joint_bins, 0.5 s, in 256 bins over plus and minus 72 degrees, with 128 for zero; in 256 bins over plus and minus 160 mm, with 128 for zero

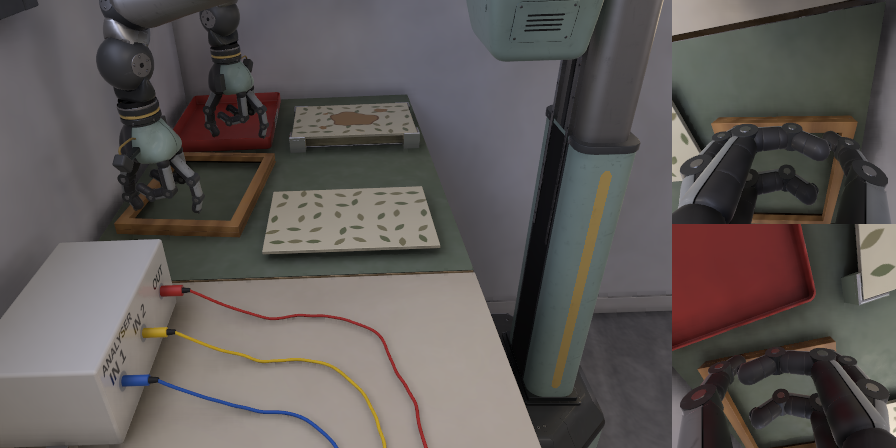R joints 100 7 -118 70 -68 19 -14, 605 -48 69, -2 1 -100, -98 20 2, 90, tips 0 -54 145, 23 -22 97, 0 53 147, -23 -22 97. L joints 97 24 -119 55 -72 23 -68, 665 269 69, -4 -4 -100, 98 -18 -3, 90, tips 0 55 145, 23 22 98, 0 -53 147, -23 22 98. Torso joints 760. Base. Camera 340 1044 497, 5 -85 -52, -100 -4 -4

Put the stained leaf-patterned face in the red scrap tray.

138 125 129 153 123 133 182 182 128 128 128 128 128 128 128 128 128 128 128 128 135 124 125 136 127 132 108 181 128 128 128 128 128 128 128 128 128 128 128 128 128 128 128 128
